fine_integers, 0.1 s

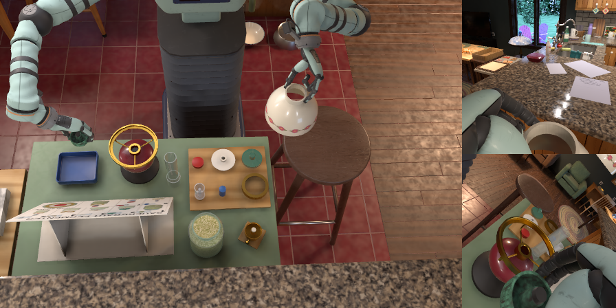R 522 -391 232, -1 1 -100, 13 99 1, 47, tips 14 10 105, 18 70 105, 3 69 105. L 560 222 466, 50 -52 -70, -72 -69 0, 33, tips 11 -7 105, 12 -69 105, 5 -38 52. Base. Camera 1214 -48 1432, -45 8 -89, 8 100 4
52185,-39131,23184,-2089,-31279,-117,4666,1368,1000,10460,1761,6975,10547,268,6878,10523,55966,22237,46597,24328,-10342,10252,3342,1084,-729,10452,1182,-6861,10523,547,-3800,5240,0,0,0

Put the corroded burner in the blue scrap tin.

52148,-41960,19337,-4472,-31082,21,3170,1669,4595,9361,1723,4589,10093,317,5549,10229,55950,22250,46657,24329,-10330,10253,1814,1454,-3644,9938,1535,-3991,9820,549,-3802,5231,0,0,-1
